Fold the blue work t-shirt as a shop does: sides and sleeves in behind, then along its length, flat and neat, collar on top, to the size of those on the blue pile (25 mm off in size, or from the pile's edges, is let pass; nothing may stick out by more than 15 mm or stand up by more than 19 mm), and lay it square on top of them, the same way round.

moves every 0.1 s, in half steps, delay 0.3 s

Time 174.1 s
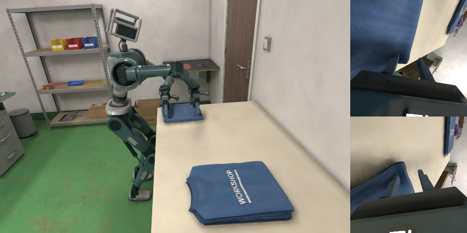C526 R530658574503564423502423436049e498577564 L479659574503564423502423436049e484621690

R499470506496500500500 L500470500496500500500
R501470509494500499503 L499470502494500499504
R499474522 L499474517
R498478536496500500503 L498480534496500498503
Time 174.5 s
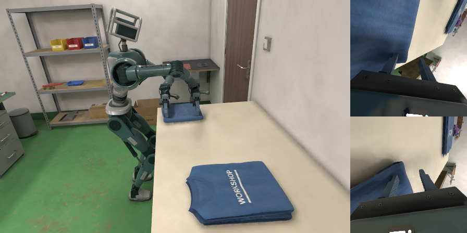C526 R530654575503563422502422437055e498575565 L479656574502563422502422437055e484620691

R496480544496500500500 L496480544494500499500
R497482547494500499504 L496482546494500499503
R497482547494500499500 L498482545496500500500
R497484542 L498484540496500500500
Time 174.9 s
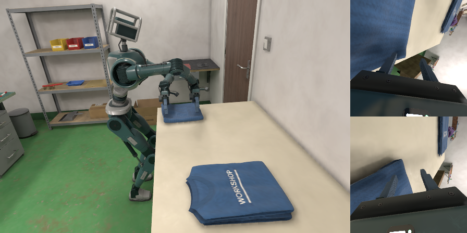C526 R530650580503560420502420440061e499574568 L479651578503560420502420440062e484619695

R497490527498500499500 L497488527
L498496510
R500500500
hold
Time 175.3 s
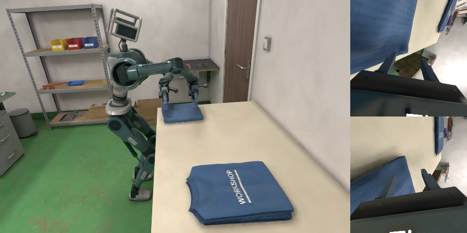C526 R529646589503558418502418442065e499574577 L478648588503557418502418443065e483618706

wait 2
B500501500
B500504500
B500509500
B500515500
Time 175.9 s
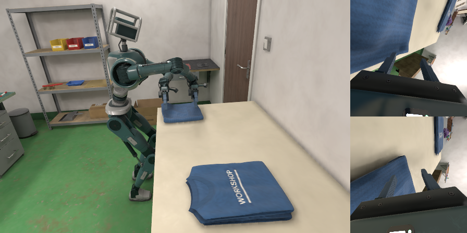C526 R529646590503558418502418442065e499574578 L478647588503557418502418443065e482618707

B501520500
B501524499
B501528499
B500532499
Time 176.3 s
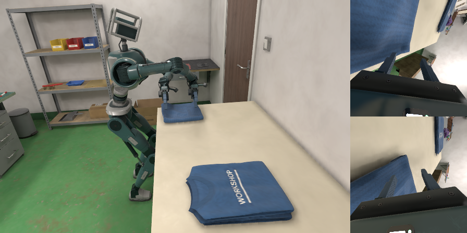C526 R529646593503558418502418442065e498574581 L478647591503557418502418443065e482618710

B500535500
B501536500
B501537499
B501538499
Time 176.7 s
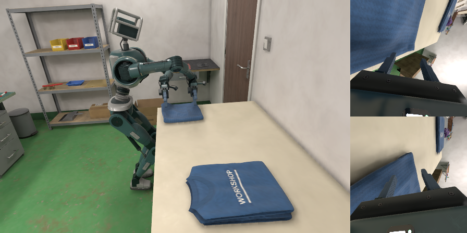C526 R529646604503558418502418442065e498574592 L478647602503557418502418443065e482618722

B501539499
B501539500
B501537499
B500534499
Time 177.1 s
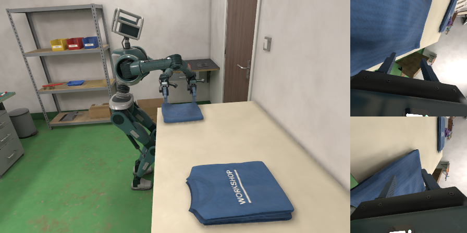C526 R528646621503558418502418442065e498574612 L477647620503557418502418443065e482618741

B500532499
B500529500
B501525500
B501520500
